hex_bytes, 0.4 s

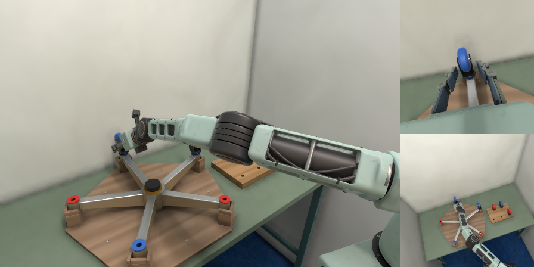R -293 516 895, -54 57 62, 76 0 66, 57. Base. Camera 647, 1 46 89, 100 -1 0

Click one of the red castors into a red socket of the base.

8238566467F680980A959800800800
